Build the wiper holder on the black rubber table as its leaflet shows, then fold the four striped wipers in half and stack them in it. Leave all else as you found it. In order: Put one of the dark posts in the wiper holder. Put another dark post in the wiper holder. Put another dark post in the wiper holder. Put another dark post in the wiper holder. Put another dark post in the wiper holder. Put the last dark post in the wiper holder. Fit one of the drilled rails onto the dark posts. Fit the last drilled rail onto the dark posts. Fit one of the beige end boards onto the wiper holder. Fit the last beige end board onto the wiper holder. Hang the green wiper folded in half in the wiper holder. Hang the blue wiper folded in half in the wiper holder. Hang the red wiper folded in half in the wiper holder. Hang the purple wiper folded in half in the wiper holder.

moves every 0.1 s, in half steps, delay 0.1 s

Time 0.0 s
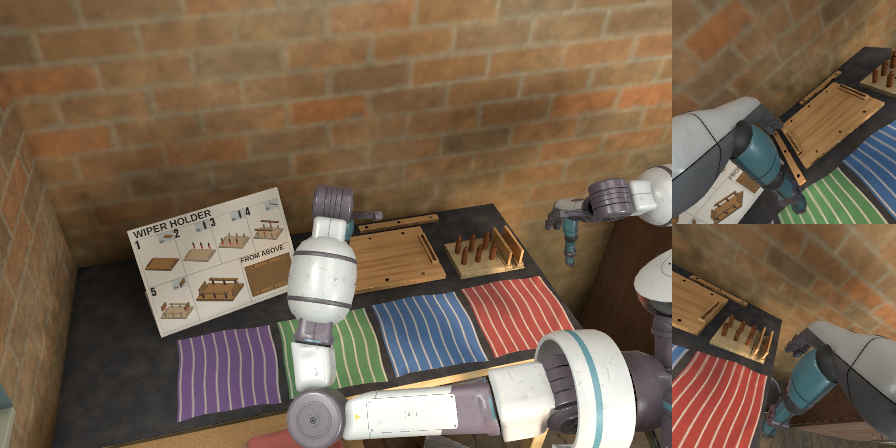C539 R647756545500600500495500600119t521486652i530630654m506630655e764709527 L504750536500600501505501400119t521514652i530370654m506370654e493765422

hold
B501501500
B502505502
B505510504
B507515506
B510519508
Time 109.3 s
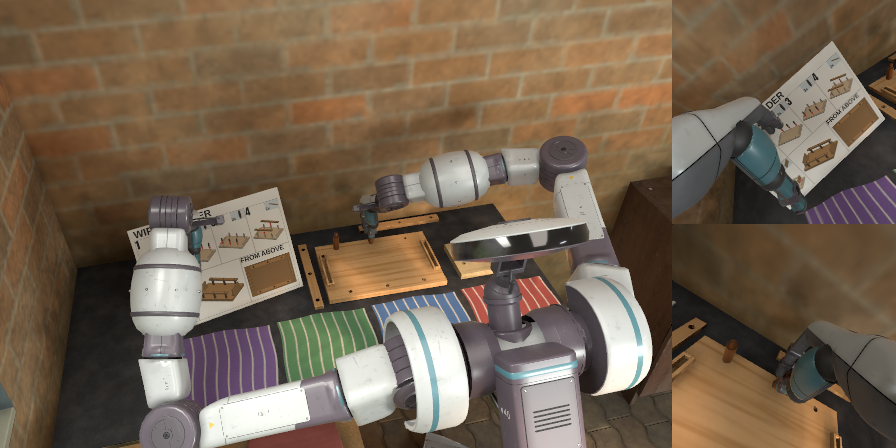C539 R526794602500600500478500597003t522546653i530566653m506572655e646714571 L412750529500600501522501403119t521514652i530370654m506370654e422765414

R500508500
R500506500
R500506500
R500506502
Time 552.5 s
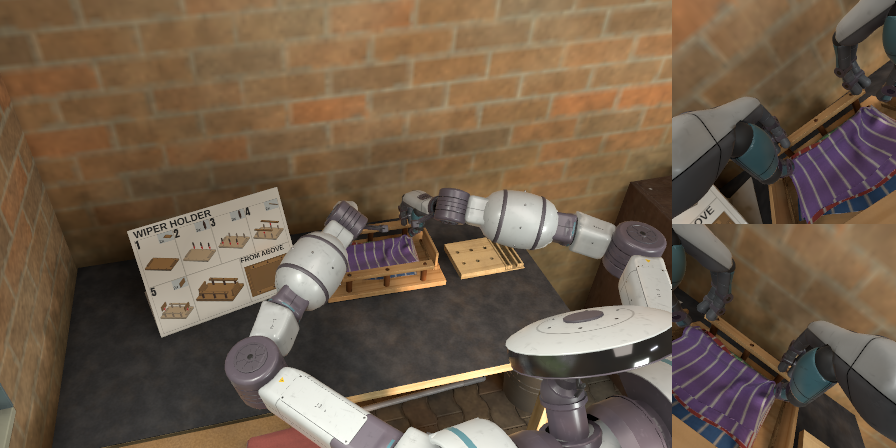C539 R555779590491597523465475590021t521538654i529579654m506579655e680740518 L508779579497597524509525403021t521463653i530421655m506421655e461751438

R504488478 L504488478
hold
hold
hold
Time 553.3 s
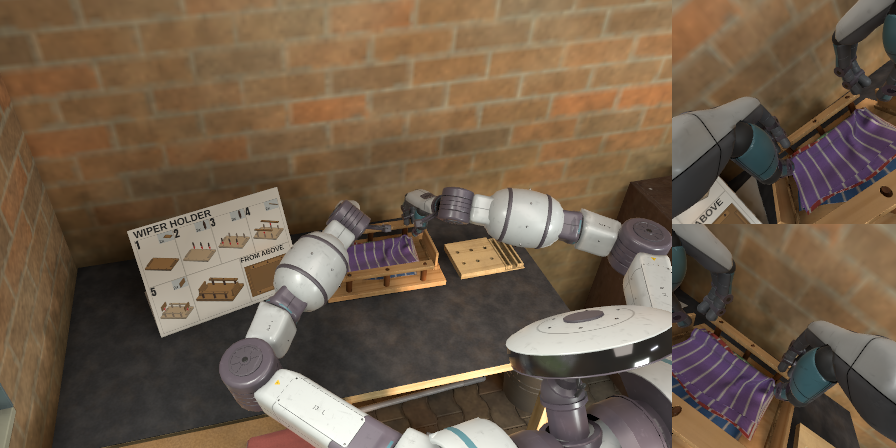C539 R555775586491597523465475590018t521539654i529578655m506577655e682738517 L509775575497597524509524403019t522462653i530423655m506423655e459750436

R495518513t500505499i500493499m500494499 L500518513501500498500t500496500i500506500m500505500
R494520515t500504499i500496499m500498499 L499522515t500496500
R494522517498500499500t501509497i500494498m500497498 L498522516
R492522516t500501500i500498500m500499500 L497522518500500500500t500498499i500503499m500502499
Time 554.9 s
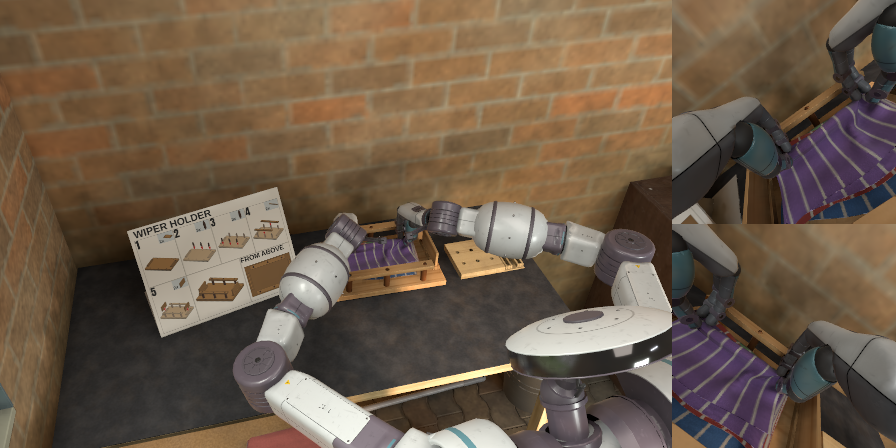C539 R552795595491597522465476591004t521546653i529570655m506570654e676748518 L508795584498597524509524403004t522454653i530430654m506430654e465759441

R499514502e500500500 L500512500
Re500502500
L499502502
hold
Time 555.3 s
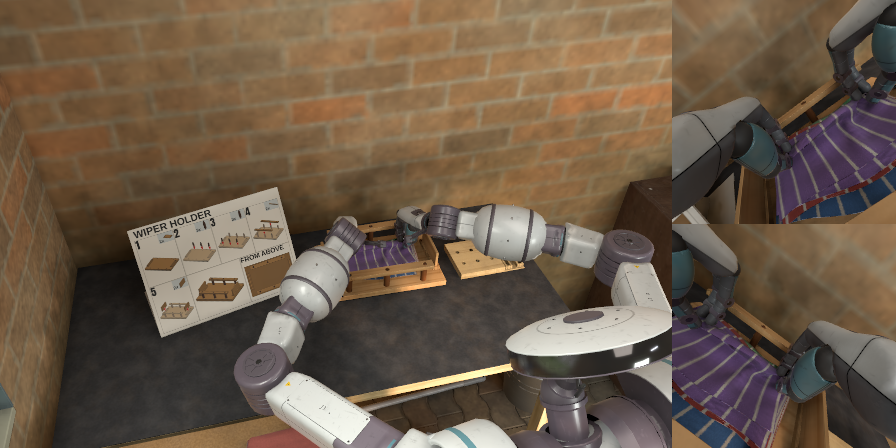C539 R552797595491597522465476591004t521546653i529570655m506570654e676748518 L508797584498597524509524403004t522454653i530430654m506430654e465759441

hold
hold
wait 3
R500502500 L502502501
R500504500
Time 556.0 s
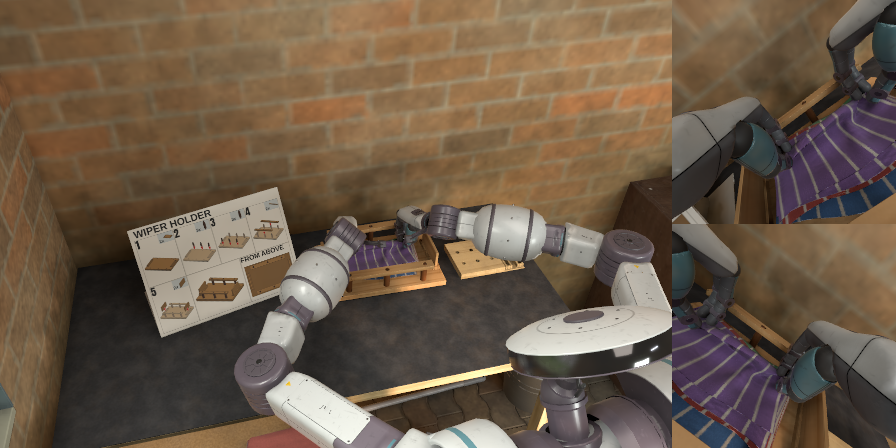C539 R552797595491597522465476591004t521546653i529570655m506570654e676748518 L508797585498597524509524403004t522454653i530430654m506430654e465759441

R499504502 L500504500
R499504502 L499504502
R499504502 L499504502
R500504500 L500504500
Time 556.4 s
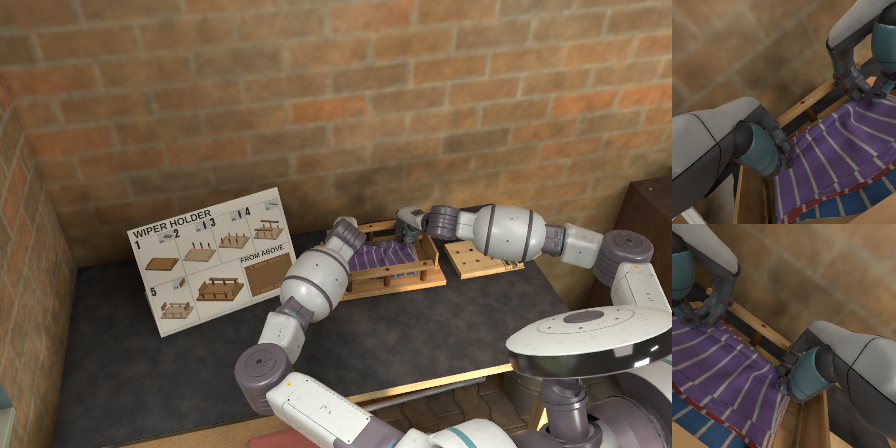C539 R552798595491597522465476591004t521546653i529570655m506570654e676748518 L508798585498597524509524403004t522454653i530430654m506430654e465760441

R500504500 L500504500
R500504500 L500504500
R499506502 L499504502
hold
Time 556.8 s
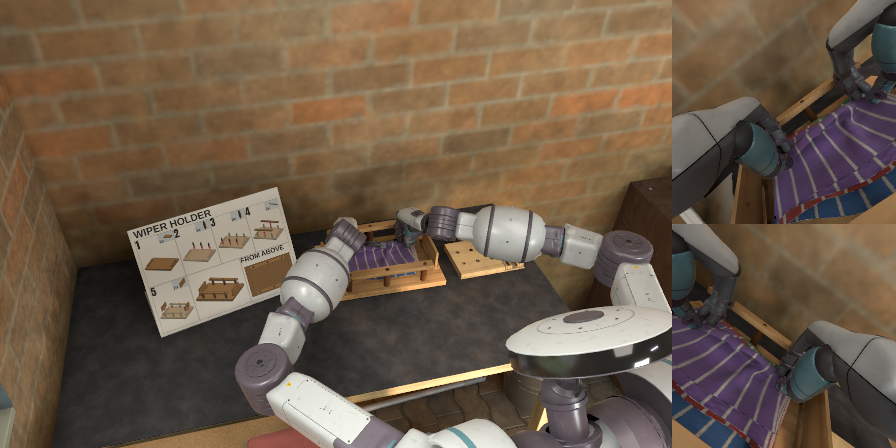C539 R552798595491597522465476591004t521546653i529570655m506570654e676748518 L508798585498597524509524403004t522454653i530430654m506430654e465760441

R499504502
R500504500 L500502500
Lt499500500
hold
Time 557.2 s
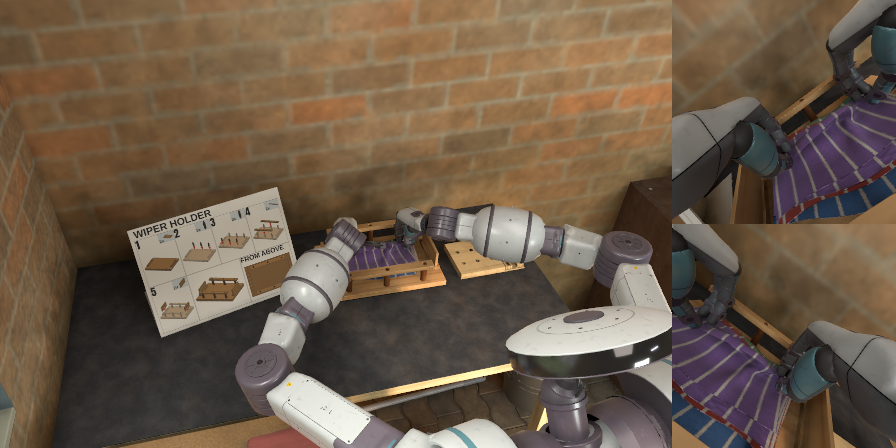C539 R552799595491597522465476591004t521546653i529570655m506570654e675749518 L508799585498597524509524403004t522454653i530430654m506430654e465760441

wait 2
R500500500t500499501 L500502500
R501500498 L501500498
R502498494 L502498494m500500501
R503498493 L500496494t500500501
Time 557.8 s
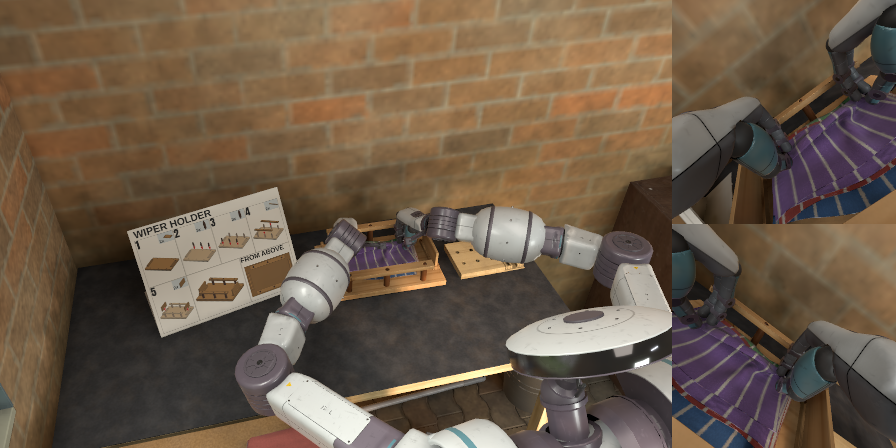C539 R552799595491597522465476591004t521546654i529570655m506570654e675749518 L508799585498597524509524403004t521454653i530430654m506430654e465760441

R501494492 L501494492
R501492492 L501492492m500500499
R501488492 L503488493t500500499
R503484493 L503484493t500500499
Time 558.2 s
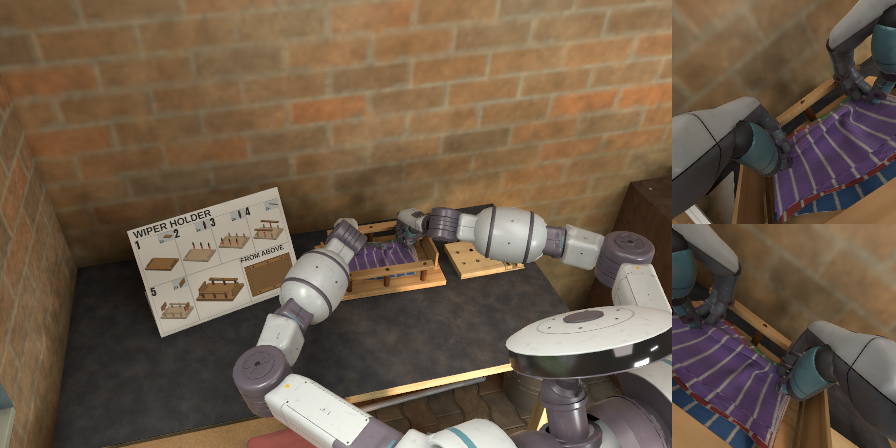C539 R552798593491597522465476591005t521545654i529570655m506570654e676749518 L508798583498597524509524403004t521454654i530430654m506430655e464760440

R502478490t500500499 L504478491
R502472488 L502472488
R503462486e506478500 L501462485
R504452484e506474500 L502454484
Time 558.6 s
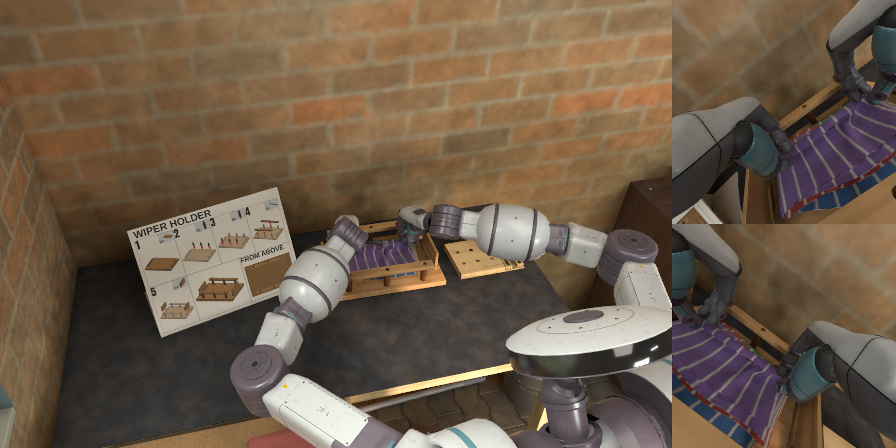C539 R553793591491597522465476591004t521546653i529570655m506570654e678747518 L509793581498597524509525403004t521454653i530430654m506430654e463759439

R505444481e506472500 L505444481
R506444479e506472500 L506442479
R505442481e506470500 L506444479
R504448478e509474499 L503450480
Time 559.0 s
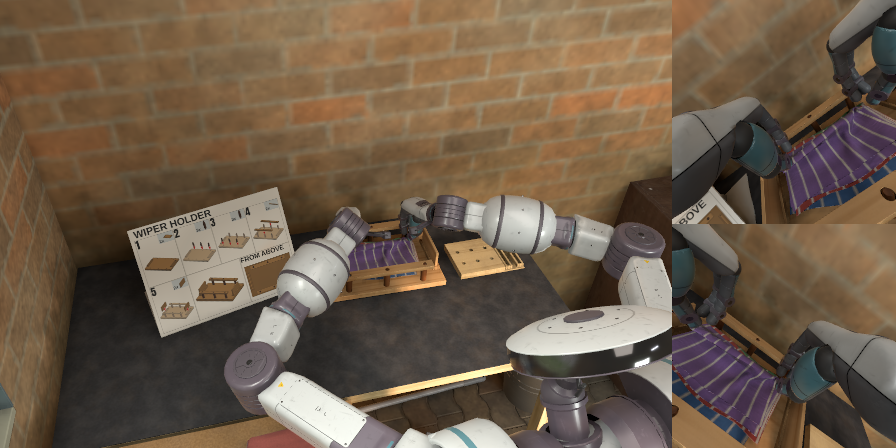C539 R554782588491597522465476591005t521545653i529570655m506570654e680742518 L510782577498597525509525403004t521454653i530430654m506430654e461754437

R503460482 L504458482
R503472486 L503472486
R503486493 L503486493
R501496498 L501496498
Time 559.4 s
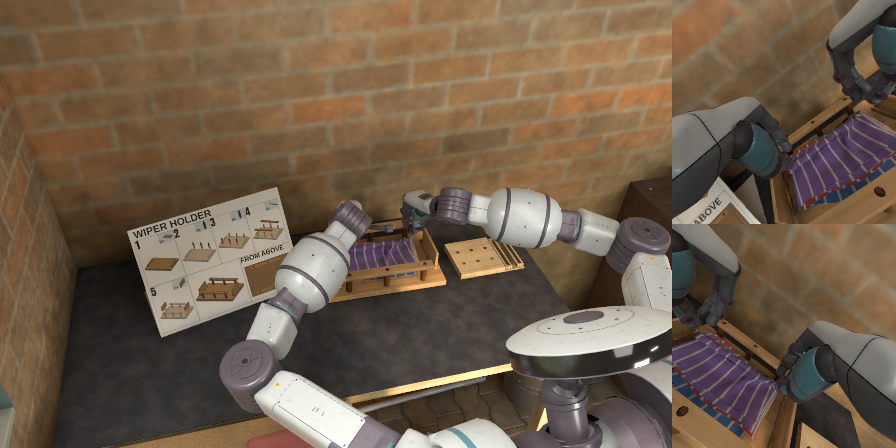C539 R554775584491597522465476591005t521545653i529570655m506570654e681738518 L510774574498597525509525403004t521454653i530430654m506430654e459751436

hold
hold
hold
R501496496t500496500i500505500m500504500 L501496496t500504500i500496500m500496500
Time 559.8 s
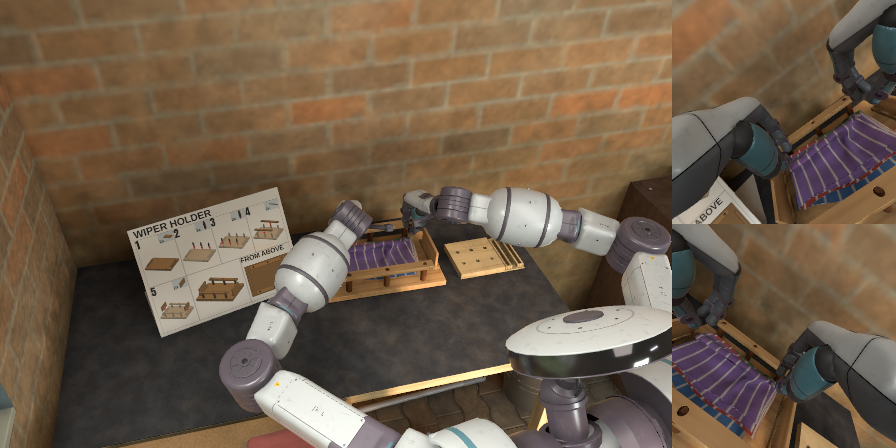C539 R554775584491597522465476591005t521545653i529570655m506570654e681738518 L510774574498597524509524403004t521454653i530430654m506430654e459750436

R504492495t500492500i500508500m500508500 L500494494t500508500i500492500m500492500
R506488489t500489500i500511500m500511500 L500488489t500511500i500489500m500489500e494488493
R507484486t500488500i500511500m500512500 L501486485t500512500i500488500m500488500
R509480482t500488500i500511500m500511500 L503482482t500512500i500488500m500489500
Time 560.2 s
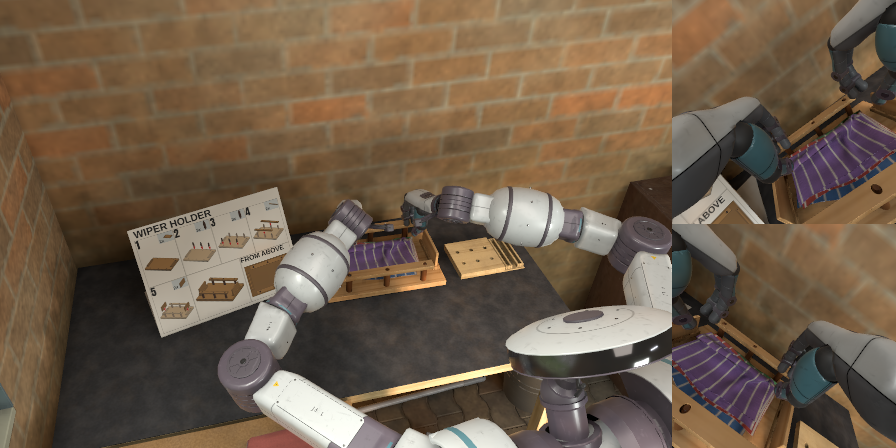C539 R555773583491597522465476591022t521537653i529579654m506579654e682737517 L510772572498597524509524403022t521463653i530421654m506421654e459749435

R511478481t500488500i500512500m500511500 L502482477t500512500i500489500m500489500
R511480481t500489500i500512500m500511500 L502478477t500511500i500489500m500489500
R510480478t500488500i500512500m500511500 L502480477t500512500i500489500m500489500
R512482479t500488500i500511500m500511500 L502482477t501512500i500489500m500489500
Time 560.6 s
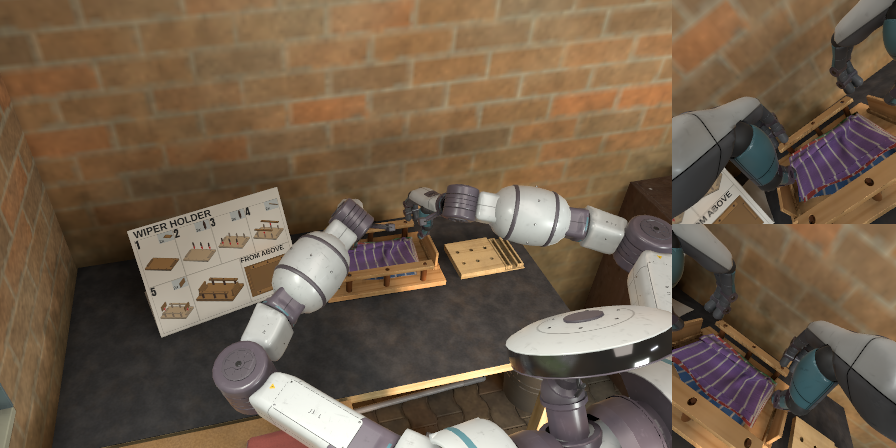C539 R557769579491597522465476591050t521523653i530594654m506593654e685735517 L511768568498597525509525403049t521477653i530407654m506407654e457748433

R513484477t500488500i500511500m500511500e512486496 L500484477t501512500i500489500m500489500
R515486478t500488500i500511500m500512500e515484495 L503486475t500512500i500489500m500488500
R515488478t500489500i500511500m500512500 L501488475t500511500i500488500m500488500
R517488477t501489500i500511500m500512500 L502490473t500511500i500488500m500488500
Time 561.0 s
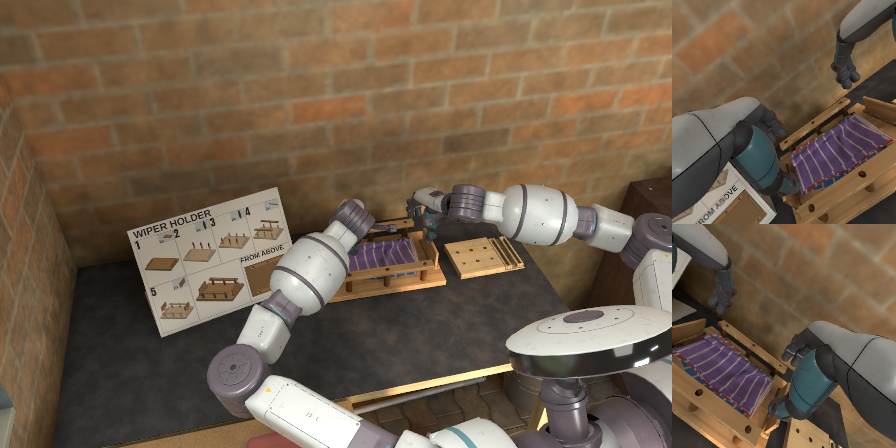C539 R560765574491597522465476591078t521509653i530607655m506607654e688733516 L511765563498597525509525403078t521491653i530393654m506393654e455747430

R517492477t501489500i500511500m500511500 L502492473t500511500i500489500m500489500
R519492477t500488500i500510500m500511500 L502492471t500512500i500490500m500489500
R520494475t500489500i500507501m500511501 L502492471t500511500i500493501m500489501
R520494475t500490499i500510499m500511500 L502494471t500510498i500491499m500489500e489490483
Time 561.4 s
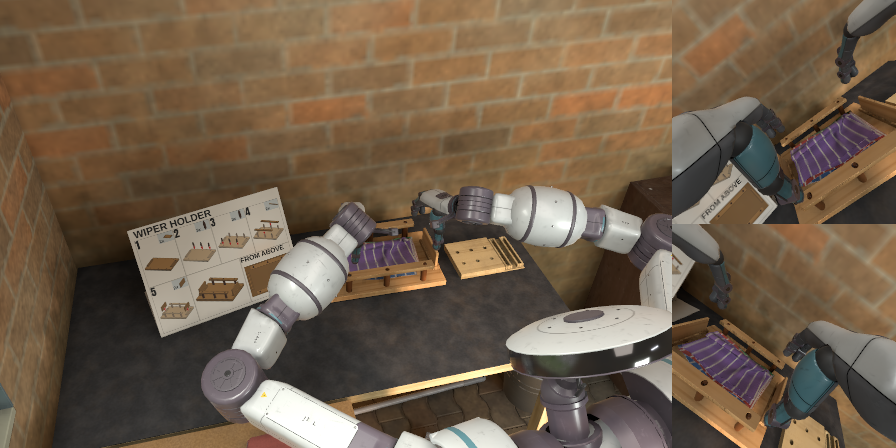C539 R564764569491597522465476591107t521494653i530621655m506621654e692733514 L512764557498597525509525404106t521505653i530379655m506379654e452746426

R518494475m500507500 L500494472498500499500t500506499i500493499
R518494475 L500494472
R518494475 L502494471t500502500
R520494475e518490492 L502496471
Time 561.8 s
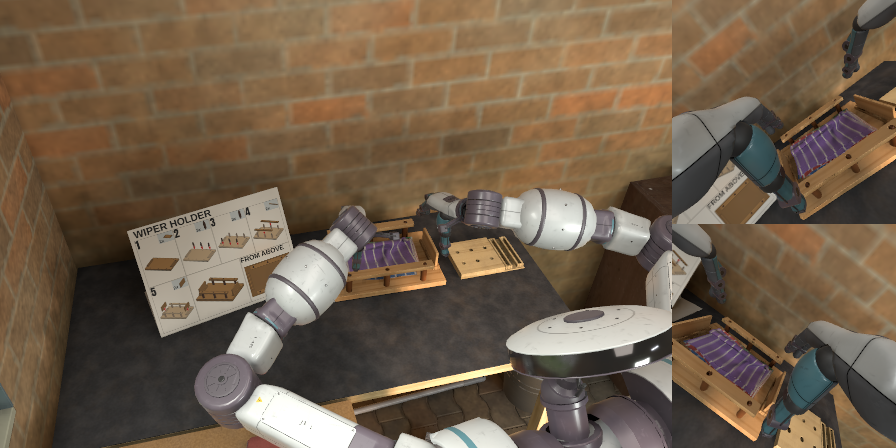C539 R568762564491597522465476590119t521487652i530629654m506630654e696733513 L512762551498597524509524403119t521513652i530370654m506370654e450745423

R520494475 L500494472
R520494475 L502494471
R518494475 L502494471
R519494477 L502494471
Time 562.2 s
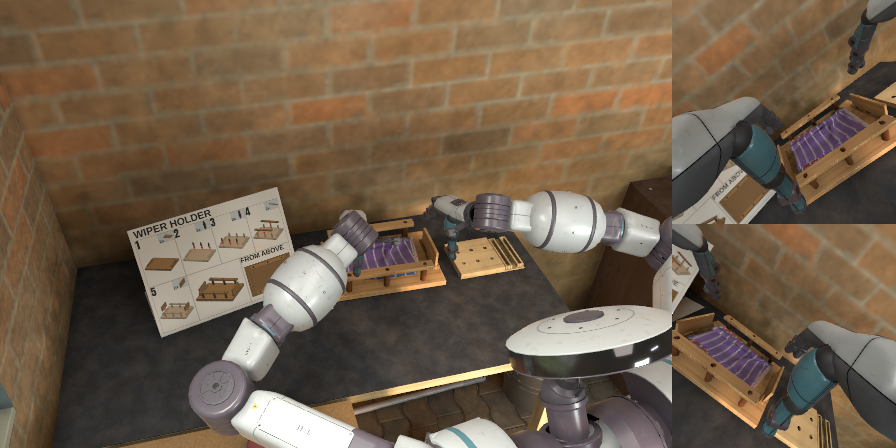C539 R572761559491597522465476591119t521487652i530629654m506630654e701732511 L512761545498597524509524403119t521514652i530370654m506370654e448745419

R520494475 L500494472
R520494475 L502494473
R520494475 L500494472e489492479
R518494475e518490492 L500494470e491490479
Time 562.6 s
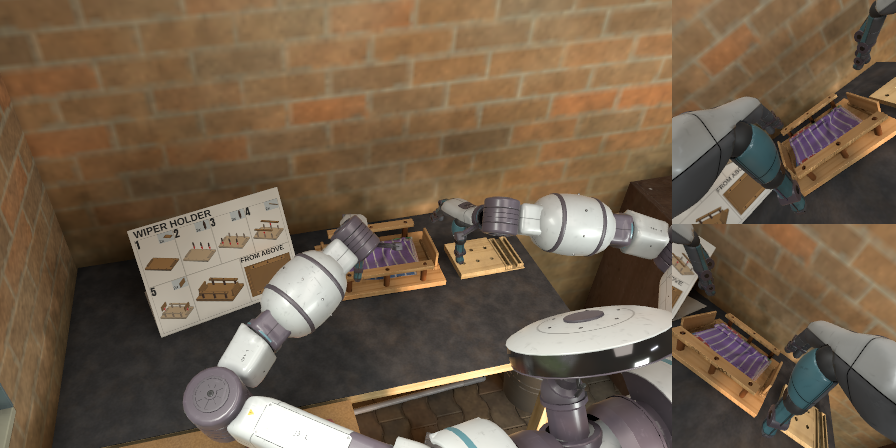C539 R576760554491597522465476591119t521487652i530629654m506630654e705731509 L513760540498597524509524403119t521514652i530370654m506370654e446745415

R518494475 L500494470e491492479
R518492475 L502494471
R520496475 L502494473
R518496479 L503494475
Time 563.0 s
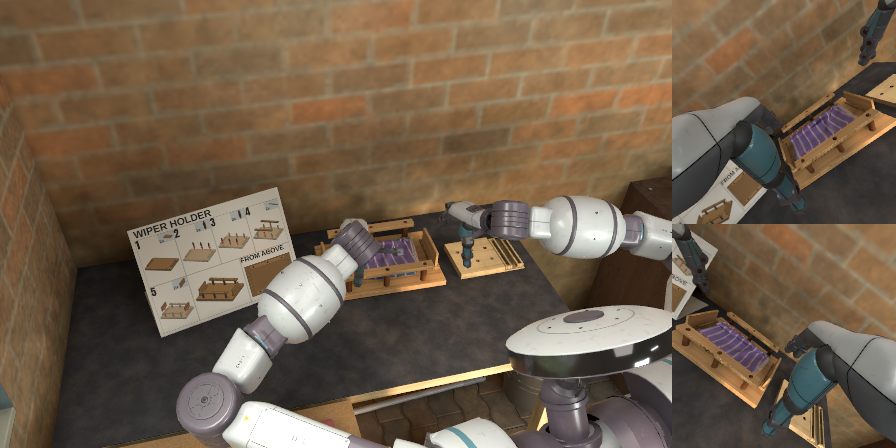C539 R579758549491597522465476590119t521487652i530629654m506630654e709730507 L513759534498597524509524403119t521514652i530370654m506370654e444743411

R515496482 L502496477
R512496485 L500498483
R507498488 L500498487
hold
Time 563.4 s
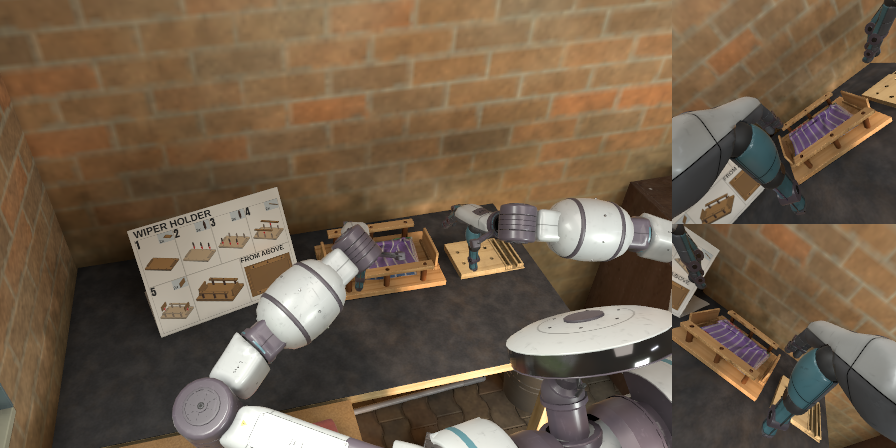C539 R582758546491597522465476591119t521487652i530629654m506630654e712730506 L513758530498597524509524403119t521514652i530370654m506370654e443743408

hold
hold
hold
hold
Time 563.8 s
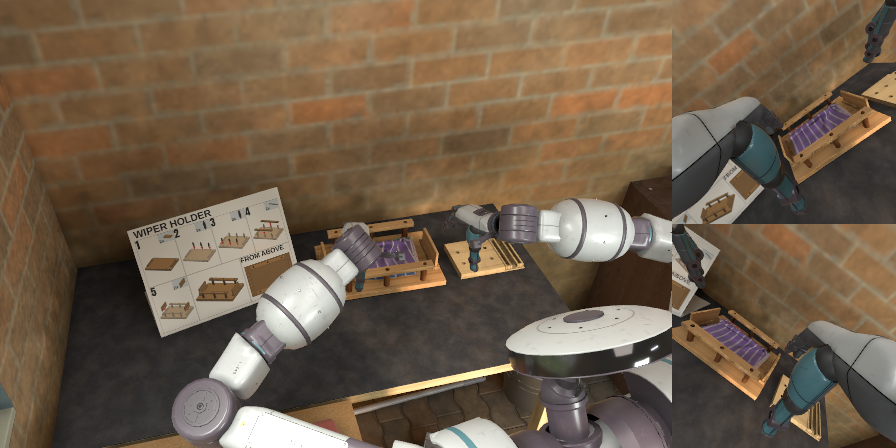C539 R582758545491597522465476591119t521487652i530629654m506630654e712730505 L513758529498597524509524403119t521514652i530370654m506370654e443743407

hold
hold
hold
hold
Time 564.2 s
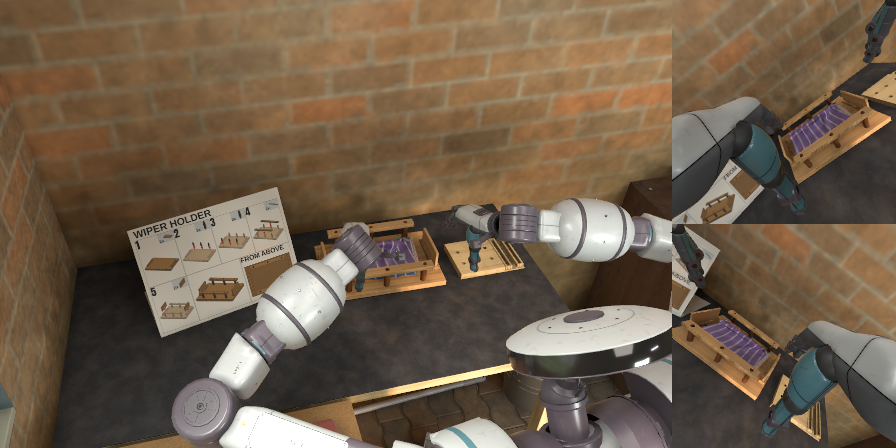C539 R582758545491597522465476591119t521487652i530629654m506630654e712730505 L513758529498597524509524403119t521514652i530370654m506370654e443743407

hold
hold
hold
hold
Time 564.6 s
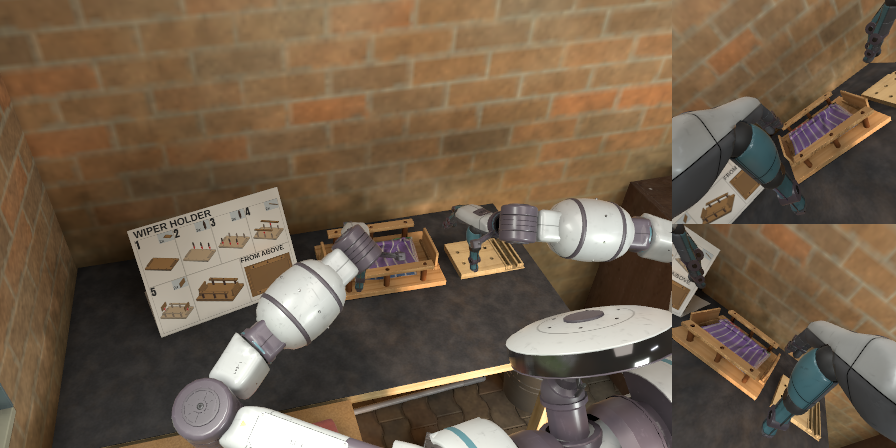C539 R582758545491597522465476591119t521487652i530629654m506630654e712730505 L513758529498597524509524403119t521514652i530370654m506370654e443743407

done
